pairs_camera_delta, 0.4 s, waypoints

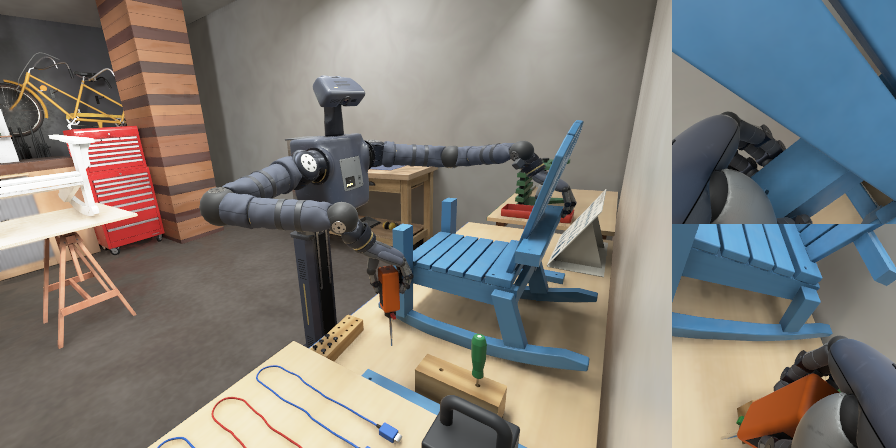R 129 155 815, 9 95 28, 97 -14 17, 36, tips 14 21 124, 21 72 125, 4 72 125, -13 72 122, -27 68 109. L 703 -38 1067, 10 96 27, -73 -12 68, 43, tips 16 -18 124, 21 -76 126, 4 -76 126, -13 -75 122, -28 -86 110. Base. Camera 664, -7 -95 -30

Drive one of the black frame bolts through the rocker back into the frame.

R: position x=-41 y=-3 z=+25 rotation rx=-1.3 ry=-16.7 rz=-5.2 grip=-15 thumb thumb_x=+1 thumb_y=+30 thumb_z=-9 index index_x=+0 index_y=-16 index_z=-4 middle middle_x=+1 middle_y=-8 middle_z=-2 ring ring_x=+1 ring_y=-4 ring_z=-1 little little_x=+0 little_y=+0 little_z=+0 | L: position x=-3 y=-4 z=-1 rotation rx=-0.3 ry=+1.1 rz=-0.3 grip=-15 thumb thumb_x=-4 thumb_y=-43 thumb_z=-16 index index_x=+0 index_y=+29 index_z=-9 middle middle_x=+1 middle_y=+14 middle_z=-5 ring ring_x=+0 ring_y=+8 ring_z=-2 little little_x=+0 little_y=-1 little_z=-1 | base forward=+0 left=+0 turn_left=+0.0
